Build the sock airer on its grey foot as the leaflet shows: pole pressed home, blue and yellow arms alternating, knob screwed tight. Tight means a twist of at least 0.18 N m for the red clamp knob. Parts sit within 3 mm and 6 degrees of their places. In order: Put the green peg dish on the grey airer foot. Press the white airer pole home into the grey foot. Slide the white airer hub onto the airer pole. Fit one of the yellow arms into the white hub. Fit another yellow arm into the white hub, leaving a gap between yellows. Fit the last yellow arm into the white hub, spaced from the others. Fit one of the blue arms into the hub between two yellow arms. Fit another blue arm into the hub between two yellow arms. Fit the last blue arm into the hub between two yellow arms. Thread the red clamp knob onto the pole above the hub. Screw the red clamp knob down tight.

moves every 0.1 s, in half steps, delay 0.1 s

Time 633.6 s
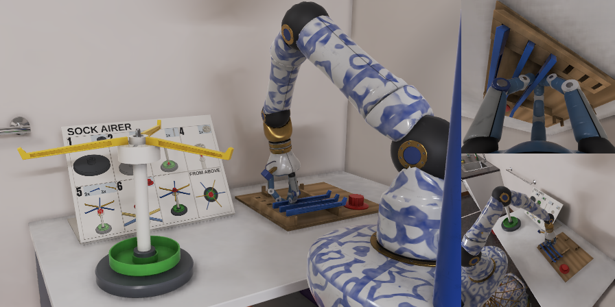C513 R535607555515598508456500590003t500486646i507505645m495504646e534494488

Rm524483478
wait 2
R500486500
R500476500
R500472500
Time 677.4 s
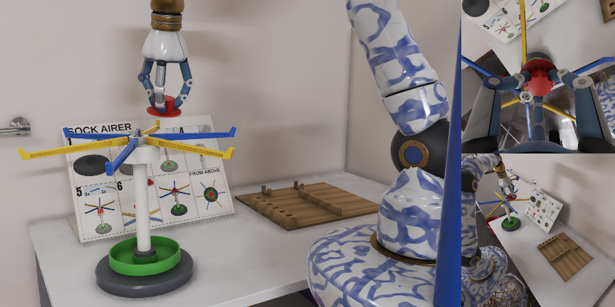C513 R458530483493599513589512456032t500478645i523513646m480512646e540473460

R461508434484474486500
R478518459488482492500
R491524482
R499518497
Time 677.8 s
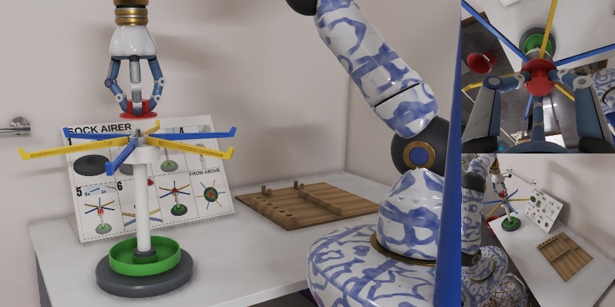C513 R451531470501600502596500471032t500478645i523513646m480512646e532478461

R500510500
R500504500
R502502501
hold
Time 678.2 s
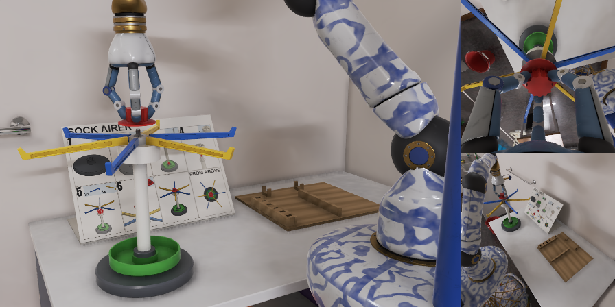C513 R451534470501600502596500471032t500478645i523513646m480512646e532479462

hold
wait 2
R499504502499500497500
R499508502
R499510502
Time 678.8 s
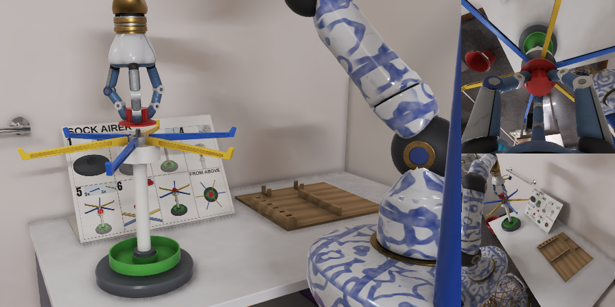C513 R451534470501600501596499471032t500478645i523513646m480512646e531479462

R502510501498500499500
R502510501
R500510500
R500506500
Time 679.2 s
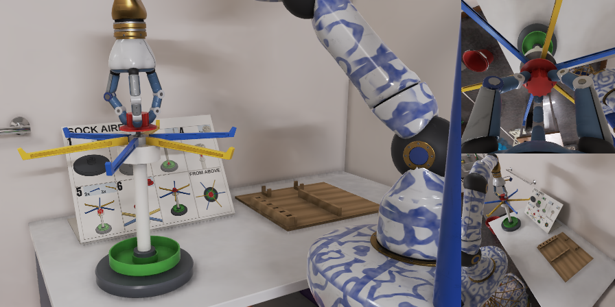C513 R451537470502600500596498471032t500478645i523513646m480512646e531479463

hold
hold
Rt501521490i470483481m528486483
Rt501520490i470484482
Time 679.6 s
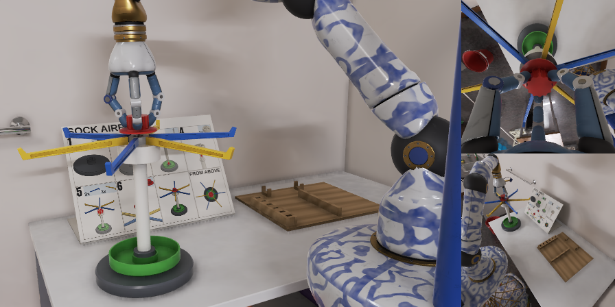C513 R451537470502600500596498471032t500478645i523513646m480512646e531479463

R500502500
R500506500t501520491i471485483m527486484
R500508500
R500504500500504500500t501519491m526486484
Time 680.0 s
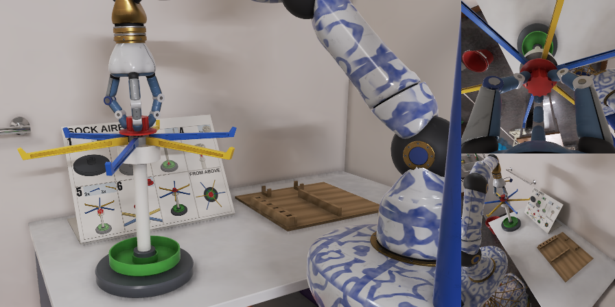C513 R451538470502600500596498471032t500478645i523513646m480513646e531479463

R501502503500530500500
R499502502500562500500t501518492i472485484m526487485
R499502502502588501500
R501502504502604501500
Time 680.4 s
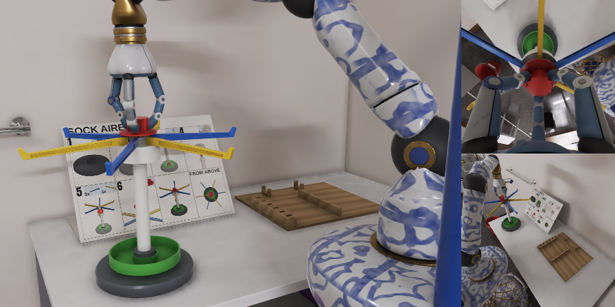C513 R451538470502600500582498443032t500478645i523513646m480513646e531479462

R501502504500612500500
R501502504500614500500t501518492i472486484m525486486
R501502504500614500500
R503502503500614500500
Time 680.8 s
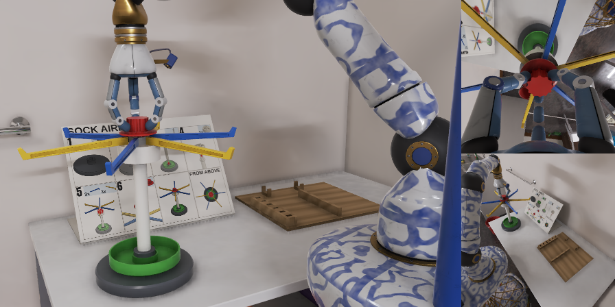C513 R451539471501600499514499401032t500478646i523513646m480513646e531478459

R503502503500612500500
R503502503500612500500
R503502503500612500500
R503502503500612500500
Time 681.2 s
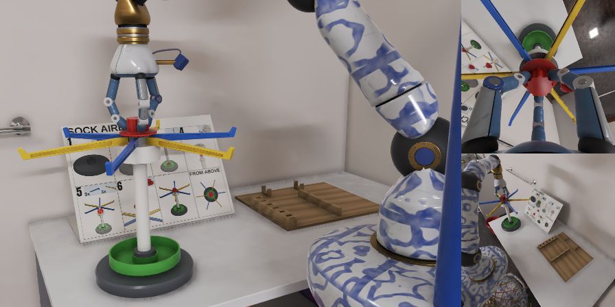C513 R451539471500600498435498424032t500478646i523513646m480513646e531477456

R504502501502614501500t501517492i472487484m524487486
R504502501502614501500
R502502501499612502500
R502502501499612502500
